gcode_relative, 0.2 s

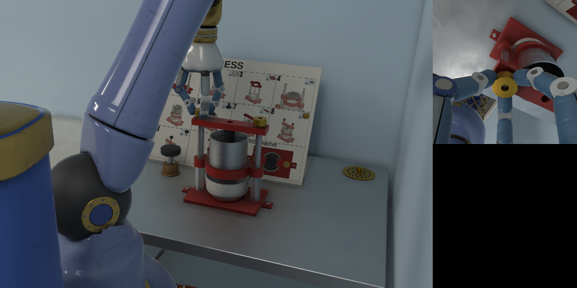R 515 -67 204, 0 0 -100, -19 -98 0, 22, tips 0 -19 146, 17 10 146, -16 10 146. Base. Camera -443 -235 510, 92 13 -37, 15 -99 3

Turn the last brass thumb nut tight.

G91 G1 X0.0 Y0.0 Z0.0 A0.0 B0.0 C-25.6 S7.3
